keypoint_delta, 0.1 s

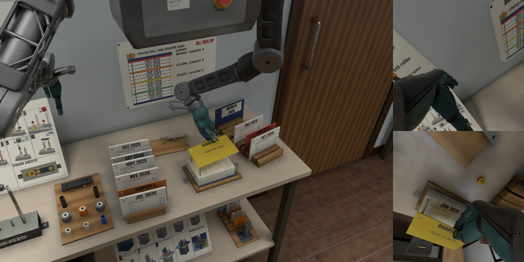R 64 796 971, 46 9 -88, 26 94 23, 0, tips 15 41 124, 22 51 125, 8 54 125, -10 43 56. L -464 620 955, 0 100 0, 39 0 -92, 96, tips 15 12 123, 21 -106 124, 4 -106 125, -13 -107 122. Base. Camera 915, 0 61 79, 100 0 0

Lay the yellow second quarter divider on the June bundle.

R499501504499500501499500501t505523490i498489495m497488494r500500500 L501500500 B500500500
